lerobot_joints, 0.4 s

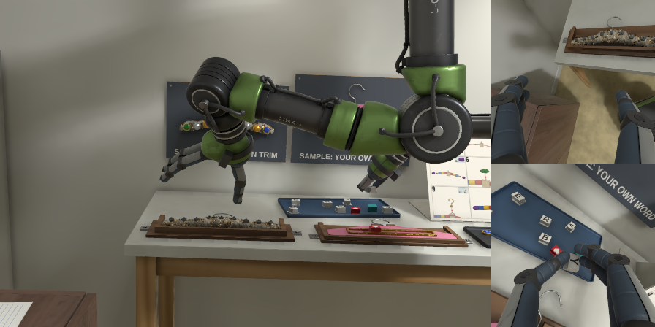R joints -10 -26 110 12 -46 77, 438 -212 94, 66 -41 -63, -12 -89 45, 9, tips 0 -13 145, 12 10 145, -12 15 147. L joints 39 -14 118 36 -112 15, 415 338 169, 65 -2 -76, -45 -82 -36, 126, tips 0 75 145, 12 -74 147, -12 -74 147. Torso joints 773. Base. Camera -402 922 422, 75 -63 -20, -64 -77 4
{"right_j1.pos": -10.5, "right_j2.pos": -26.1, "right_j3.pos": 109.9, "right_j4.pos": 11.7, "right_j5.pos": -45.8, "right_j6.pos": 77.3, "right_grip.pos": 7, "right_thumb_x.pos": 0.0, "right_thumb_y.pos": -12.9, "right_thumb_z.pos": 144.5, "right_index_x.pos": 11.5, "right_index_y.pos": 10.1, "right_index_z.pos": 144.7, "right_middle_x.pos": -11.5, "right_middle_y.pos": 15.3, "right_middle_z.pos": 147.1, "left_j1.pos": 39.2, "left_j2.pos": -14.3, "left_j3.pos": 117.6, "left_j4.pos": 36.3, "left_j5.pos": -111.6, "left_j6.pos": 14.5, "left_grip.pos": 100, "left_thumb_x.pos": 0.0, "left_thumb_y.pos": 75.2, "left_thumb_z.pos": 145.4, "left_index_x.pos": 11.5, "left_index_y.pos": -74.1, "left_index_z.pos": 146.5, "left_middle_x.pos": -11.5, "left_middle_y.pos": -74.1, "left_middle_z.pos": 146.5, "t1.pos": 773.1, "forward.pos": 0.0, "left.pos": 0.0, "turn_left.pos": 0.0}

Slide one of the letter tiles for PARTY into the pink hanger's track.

{"right_j1.pos": -2.8, "right_j2.pos": -29.4, "right_j3.pos": 110.6, "right_j4.pos": 40.7, "right_j5.pos": -62.4, "right_j6.pos": 33.0, "right_grip.pos": 0, "right_thumb_x.pos": 0.0, "right_thumb_y.pos": -8.8, "right_thumb_z.pos": 143.2, "right_index_x.pos": 11.5, "right_index_y.pos": 10.4, "right_index_z.pos": 144.7, "right_middle_x.pos": -11.5, "right_middle_y.pos": 8.9, "right_middle_z.pos": 145.0, "left_j1.pos": 39.2, "left_j2.pos": -14.3, "left_j3.pos": 117.6, "left_j4.pos": 36.3, "left_j5.pos": -111.6, "left_j6.pos": 14.5, "left_grip.pos": 100, "left_thumb_x.pos": 0.0, "left_thumb_y.pos": 75.2, "left_thumb_z.pos": 145.4, "left_index_x.pos": 11.5, "left_index_y.pos": -74.1, "left_index_z.pos": 146.5, "left_middle_x.pos": -11.5, "left_middle_y.pos": -74.1, "left_middle_z.pos": 146.5, "t1.pos": 773.0, "forward.pos": 0.1, "left.pos": 0.0, "turn_left.pos": 0.0}
